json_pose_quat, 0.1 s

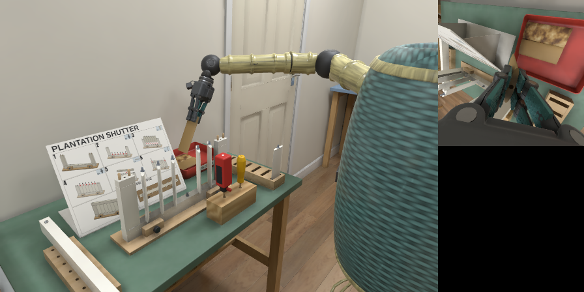R 835 -295 245, 9 46 -89, -20 -86 -46, 11. Base. Camera 113 673 623, 48 -78 -39, -85 -53 0
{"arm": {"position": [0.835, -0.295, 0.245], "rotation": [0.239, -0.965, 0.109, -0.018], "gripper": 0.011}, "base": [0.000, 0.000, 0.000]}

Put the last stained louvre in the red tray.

{"arm": {"position": [0.835, -0.297, 0.208], "rotation": [0.256, -0.963, 0.085, -0.021], "gripper": 0.000}}
